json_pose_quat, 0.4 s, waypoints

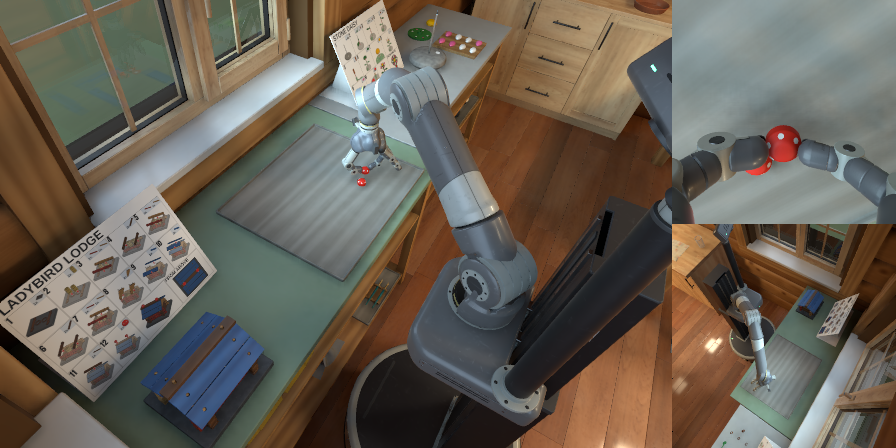R 558 -409 36, -2 -3 -100, -60 -80 4, 22, tips 0 -24 157, 30 111 167, 0 21 159, -30 111 168. Base. Camera 104 614 1025, 31 -58 -75, -85 -52 4
{"arm": {"position": [0.558, -0.409, 0.036], "rotation": [0.018, 0.948, -0.319, -0.005], "gripper": 0.022, "thumb": [0.000, -0.024, 0.157], "index": [0.030, 0.111, 0.167], "middle": [0.000, 0.021, 0.159], "ring": [-0.030, 0.111, 0.168]}, "base": [0.000, 0.000, 0.000]}

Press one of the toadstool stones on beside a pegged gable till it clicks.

{"arm": {"position": [0.553, -0.312, 0.079], "rotation": [0.016, 0.973, -0.231, -0.006], "gripper": 0.007, "thumb": [0.000, -0.018, 0.155], "index": [0.030, 0.108, 0.170], "middle": [0.000, 0.013, 0.156], "ring": [-0.030, 0.107, 0.170]}}
